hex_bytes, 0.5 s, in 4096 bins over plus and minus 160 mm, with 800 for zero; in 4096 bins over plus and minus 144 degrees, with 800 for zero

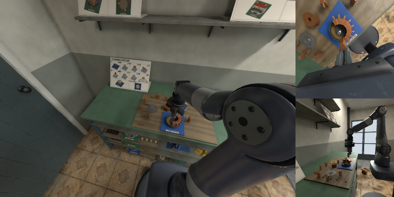R 163 518 354, 1 100 0, 74 -1 -67, 5. Base. Camera 690, 0 72 70, 100 0 0

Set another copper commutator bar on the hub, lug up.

76C7F197F8007FF7ABFF7800800800
